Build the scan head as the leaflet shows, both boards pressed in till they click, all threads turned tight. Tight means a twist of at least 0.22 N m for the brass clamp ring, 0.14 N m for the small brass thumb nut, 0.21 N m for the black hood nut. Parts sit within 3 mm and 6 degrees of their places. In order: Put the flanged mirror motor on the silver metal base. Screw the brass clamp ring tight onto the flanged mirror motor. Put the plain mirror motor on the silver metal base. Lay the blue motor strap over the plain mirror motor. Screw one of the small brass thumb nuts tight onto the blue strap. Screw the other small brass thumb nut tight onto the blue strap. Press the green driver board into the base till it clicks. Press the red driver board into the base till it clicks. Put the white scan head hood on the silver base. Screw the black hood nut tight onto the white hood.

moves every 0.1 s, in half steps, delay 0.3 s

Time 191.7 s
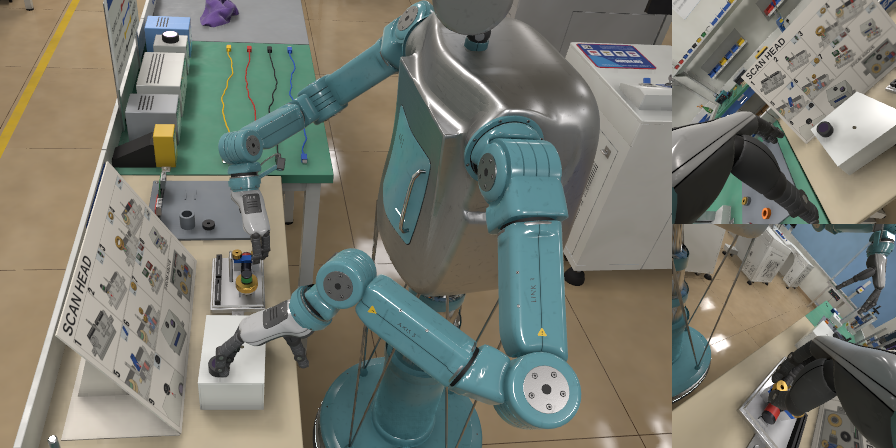C540 R478725494500600500528500404010t516534623i524556625m506561625e507678575 L490695399499600500599501512096t515512623i521394624m504393625e578663370

R498498499500542500500t500522491m500487494
R498498499500542500500t502526489i497489495m499485493
R497498498500542500500t503529487i497488495m498483492
R496498500499542502500t503530486m498481491
R492498502499528502500m499479490
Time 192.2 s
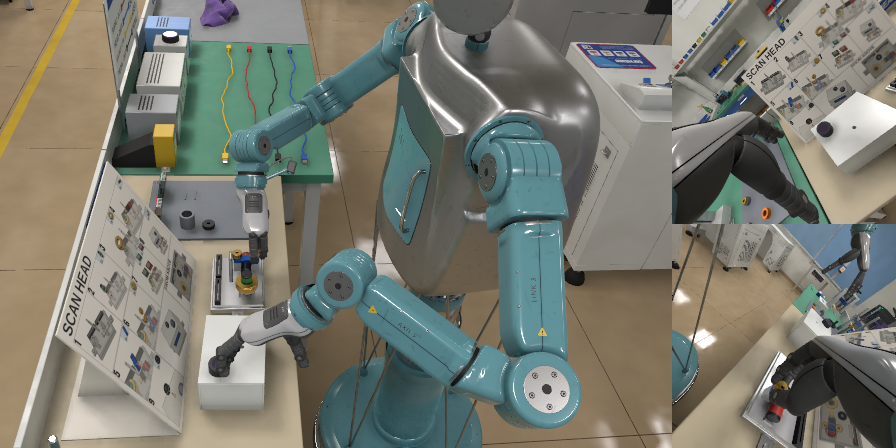C540 R478725494501600501501501400008t515535623i524553624m507562625e512680578 L490694399499600500599501512096t515512623i521394624m504393625e578663370

R489500503t497523489i497489495
hold
Rt499523488i497489495m495483492
R489498510t498521489i497487494m495485493
R489490510t497512495i499493497m496490495
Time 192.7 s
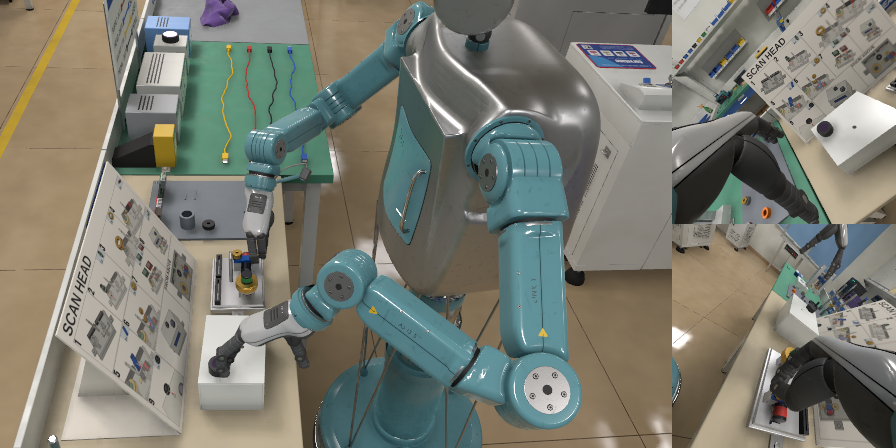C540 R479725492501600499482500402000t521545620i523551624m510558624e516682579 L490695399499600500599501512096t515512623i521394624m504393625e578663369

R489482510t495493502i501506500m498500499
R489478510t494479504i501514500m499510500
R490478508501496503500t493478504i501514500m498511500
R492486502500474500500t493480503
R498494496501450498500t498493501i500504500m499503500e468484483
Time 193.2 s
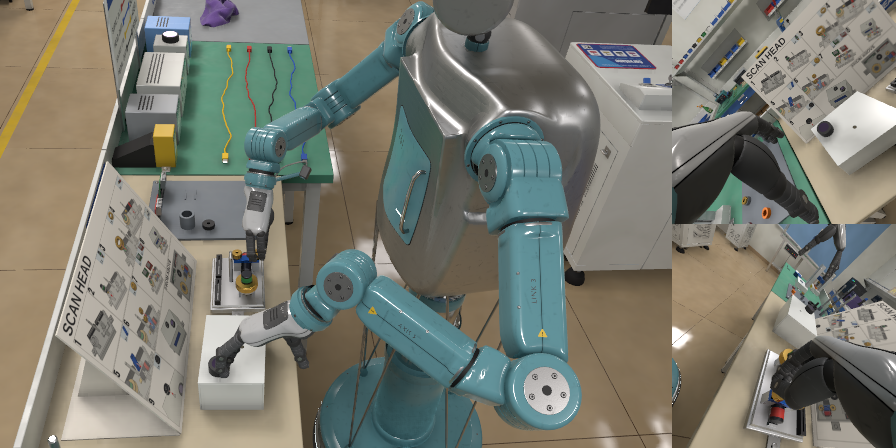C540 R479722493501600500482500402005t521540622i523559625m508561625e515681579 L490694399499600500599501512096t515512623i521394624m504393625e578663369

R499498497500438500500
R501500498500440500500
R500500500500462500500
R500500500t500501500
hold
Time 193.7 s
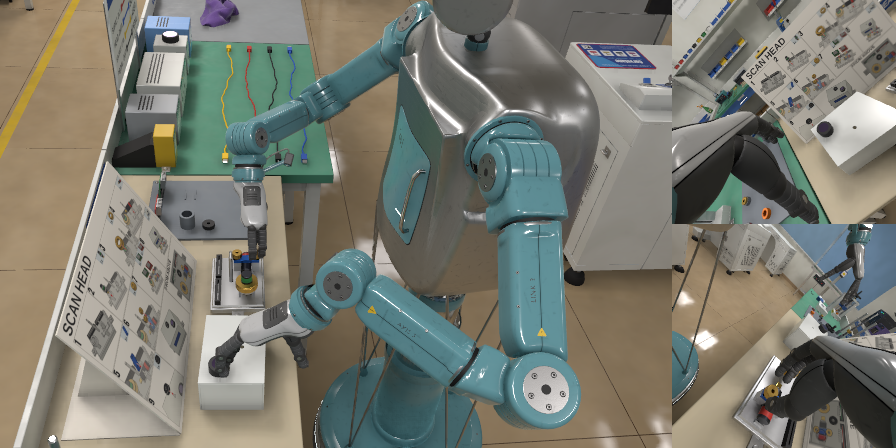C540 R477720493500600500523500403031t515523625i524569625m506570625e507677576 L490695399499600500599501512096t515512623i521394624m504393625e578663370

hold
hold
R500510500
R499518502
R500522500
R500520500
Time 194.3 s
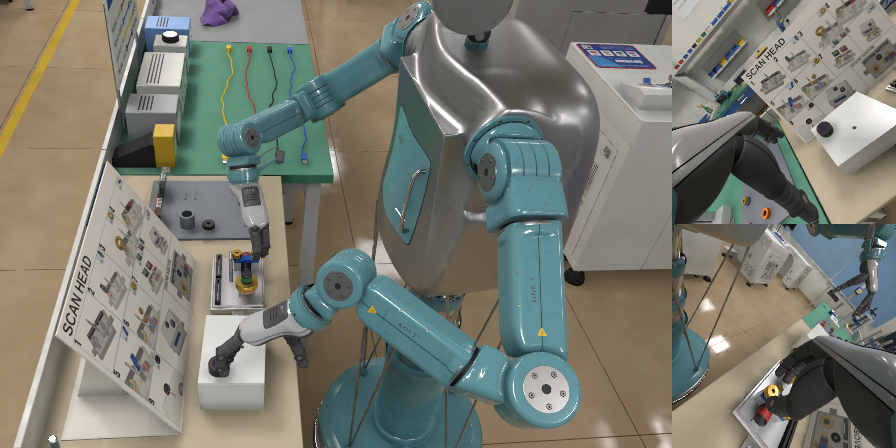C540 R477720493500600500528500404030t515524625i524569625m506570625e506677575 L490695399499600500599501512096t515512623i521394624m504393625e578663370

R500512500
hold
hold
Rt500504500i500498500m500498500
Rt500506500i500496500m500495500
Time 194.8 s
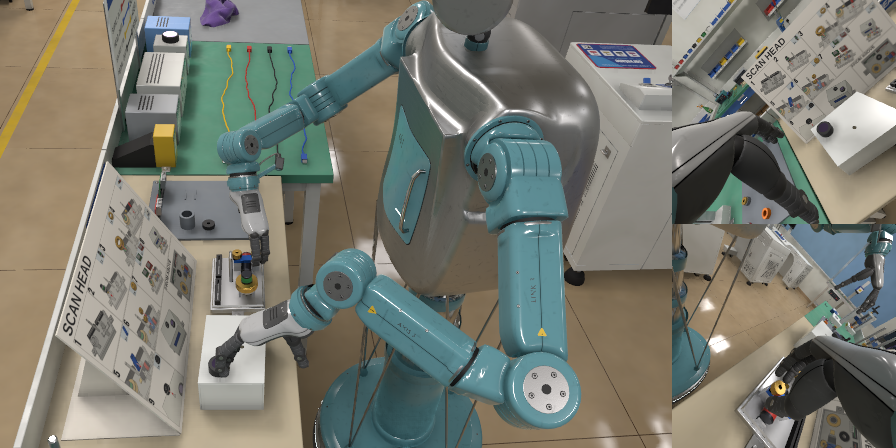C540 R477725494500600500528500404030t515524625i524569625m506570625e507678574 L490695399499600500599501512096t515512623i521394624m504393625e578663370

Rt500506500i500496500
R502500501t500505500i500496500m500495500
Rt500505500i500496500m500495500
R501500498500498500500t500500499i500496500m500495500
Rt500499499i500496500m500495500
Ri500495500m501500500
